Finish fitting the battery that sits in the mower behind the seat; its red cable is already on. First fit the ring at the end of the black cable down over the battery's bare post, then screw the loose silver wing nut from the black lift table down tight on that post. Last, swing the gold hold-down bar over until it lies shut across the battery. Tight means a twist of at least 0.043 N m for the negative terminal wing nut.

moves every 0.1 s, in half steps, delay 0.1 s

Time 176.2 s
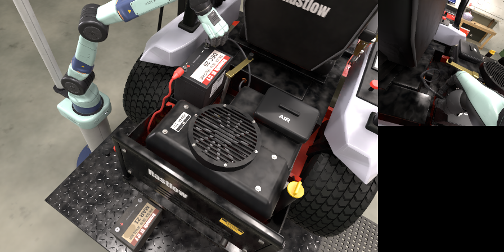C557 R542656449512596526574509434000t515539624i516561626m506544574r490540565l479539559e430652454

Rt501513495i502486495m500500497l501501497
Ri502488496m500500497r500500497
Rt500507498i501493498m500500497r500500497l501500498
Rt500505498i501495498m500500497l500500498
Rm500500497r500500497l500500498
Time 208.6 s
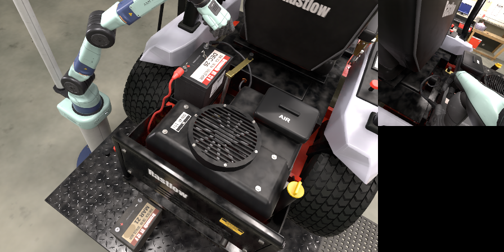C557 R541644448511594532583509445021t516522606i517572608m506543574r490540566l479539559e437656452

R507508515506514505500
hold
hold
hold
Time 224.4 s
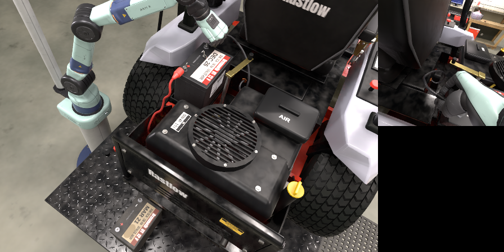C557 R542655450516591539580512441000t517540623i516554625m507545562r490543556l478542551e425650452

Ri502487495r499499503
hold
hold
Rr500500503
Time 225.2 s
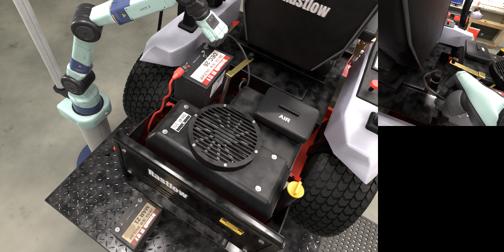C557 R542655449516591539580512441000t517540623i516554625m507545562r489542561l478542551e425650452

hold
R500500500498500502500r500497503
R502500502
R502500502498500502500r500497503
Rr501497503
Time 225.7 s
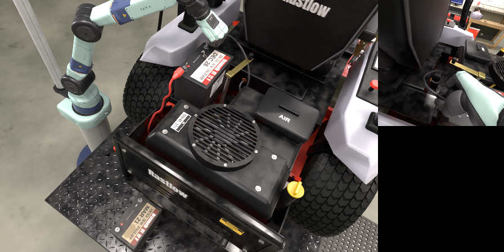C557 R542656450515591538580512441000t517540623i516553625m507545562r490539565l478542551e426650452

Rr501498504
Rr501498504
hold
Rr500500507
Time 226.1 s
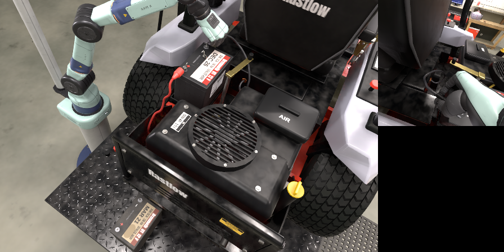C557 R542655450515591538580512441000t518540623i516553625m507545562r491537567l478542551e426650452

Rr499502509
Rr499502510
R500502500500500500500r499503510
Rr500503510
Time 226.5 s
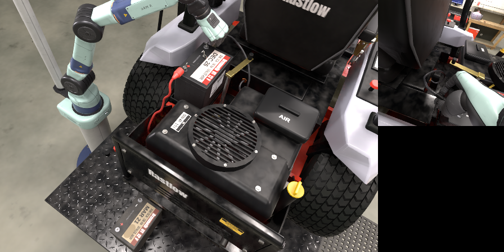C557 R542655450514592538580512441000t518539623i516553625m507545562r490537570l478542551e427650452

hold
Rr500503509
hold
Rr501493499
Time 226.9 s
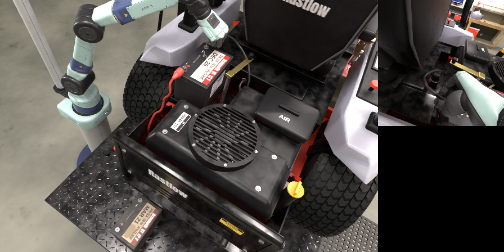C557 R542656450514592537580512441000t518539623i517553625m507545562r490540579l478542551e426650452

Rr500493499
Rr500493499
Rr500493498
Rr501495499
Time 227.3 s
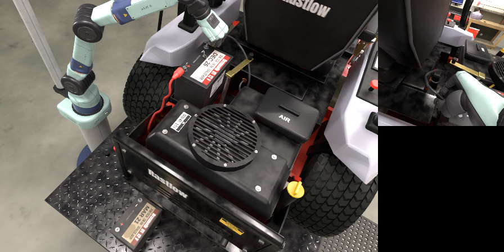C557 R542656450514591538580512441000t519539623i517552625m507545562r490533579l478542551e426650452

Rr501497500
hold
R500498500
R500494500506500499500
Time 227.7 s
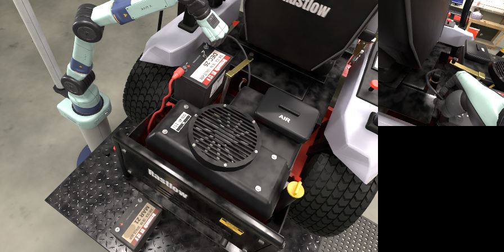C557 R542655450515591538580512441000t519539623i517552624m507545562r491530579l478542551e426650452

R500488500510500499500
R500484498516502497500
R502484496516502497500
R503486494518502498500
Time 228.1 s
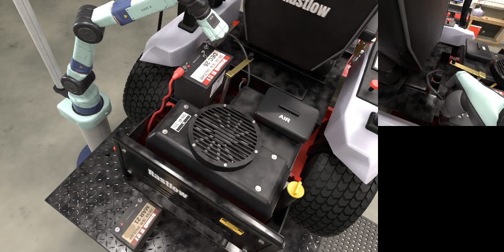C557 R542653450516588544579515441000t519539623i517552624m507545562r491530579l478542551e427651450

R502488496518500500500
R503492492518500502500
R505494492518500502500
R507496491518500502500
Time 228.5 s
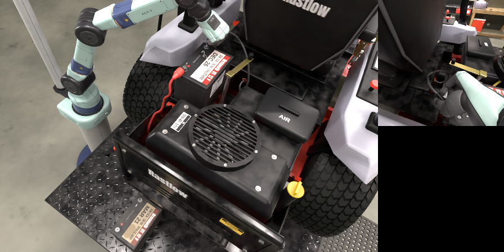C557 R543651449516583554579522443000t519539623i517552624m507545562r491530579l478542551e429652448

R507498491518500504500
R507498491518500504500
R505500490516500503500
hold
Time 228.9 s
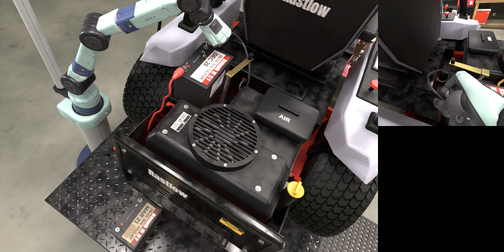C557 R544651448514577562578530445000t519539623i517552624m507545562r491530579l478542551e433655445

R502500496506498501500
hold
R500500500
hold
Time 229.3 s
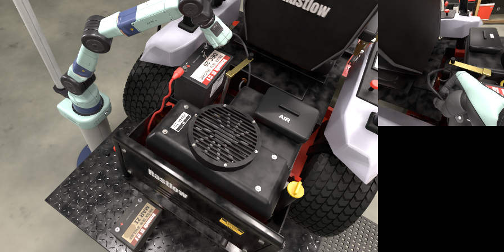C557 R544651447513576564579531447000t519539623i517552624m507545562r491530579l478542551e434656444

hold
R500500498498502498500
hold
R500502498
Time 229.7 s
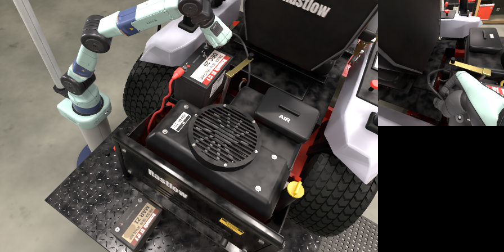C557 R544651447514576563578530446000t519539623i517552624m507545562r491530579l478542551e433655444

R500504498
R500504500
R500504500
R500504500
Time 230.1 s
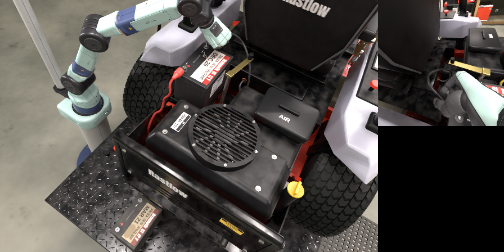C557 R544652447514576563578530446000t519539623i517552624m507545562r491530579l478542551e432655444

R500504500
R500504500
R500504500
R500504500
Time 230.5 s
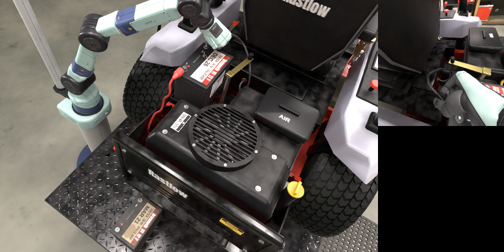C557 R544653447515576563578530446000t519539623i517552624m507545562r491530579l478542551e432654444

R500504500
R500506500
R500506500
R500506500
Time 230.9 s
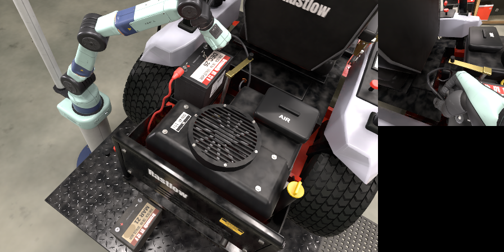C557 R544654447515576563578530446000t519539623i517552624m507545562r491530579l478542551e431654444

R500506500
R500506500
R500506500
R500504500
